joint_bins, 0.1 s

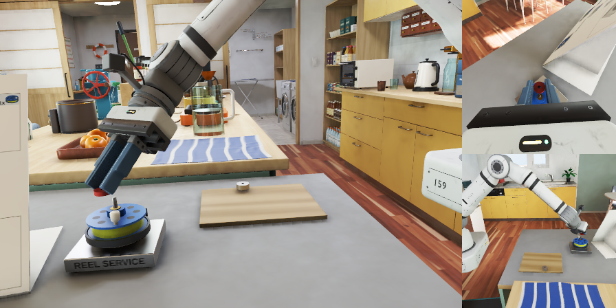R joints 10 45 88 -109 -38 -108, 777 9 114, 53 50 -68, 69 -72 0, 24. Torso joints 478. Base. Camera 685 478 255, -19 -95 -24, -98 20 -5

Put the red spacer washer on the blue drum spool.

128 129 127 126 127 129 0 128 128 128 128
